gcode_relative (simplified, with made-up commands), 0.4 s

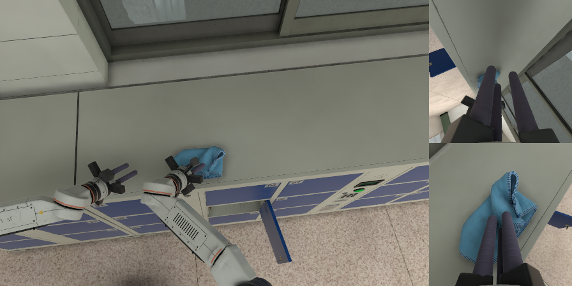R 703 -325 1038, 61 -42 -67, -15 -89 43, 14. L 649 -97 1088, 61 -43 -67, 77 52 37, 30. Camera 343 -408 2153, 37 3 -93, 6 -100 0

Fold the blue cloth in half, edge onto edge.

T1 G91 G1 X-5.8 Y-5.3 Z-0.7 A6.4 B-4.0 C-0.4 S6.8
T2 G91 G1 X0.0 Y-0.6 Z0.0
